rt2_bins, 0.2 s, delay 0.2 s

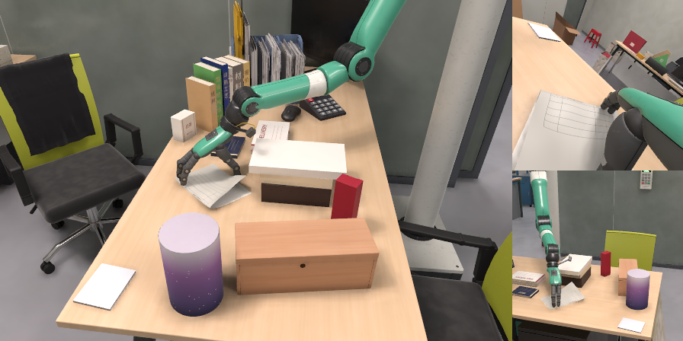R 671 340 743, 0 1 -100, 95 32 0, 119, tips 21 -27 144, 30 142 145, 6 144 147. Camera 430 1356 1452, 8 -83 -55, -100 -10 0

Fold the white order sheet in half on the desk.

0 127 128 133 128 130 128 0 128 128 128 128 128 128 128 129 127
